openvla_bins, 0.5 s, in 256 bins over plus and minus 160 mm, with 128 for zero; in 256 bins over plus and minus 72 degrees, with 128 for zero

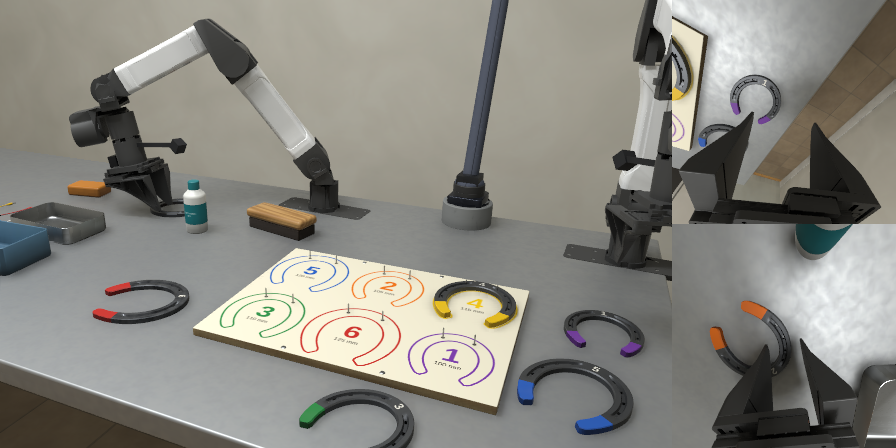R -361 -45 1212, 19 94 29, -30 33 -89, 40. L 419 43 779, -2 96 28, 99 5 -10, 75. Camera 404, 1 -94 -35

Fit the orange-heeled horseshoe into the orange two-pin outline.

127 140 132 128 127 128 137 128 128 128 128 128 128 255
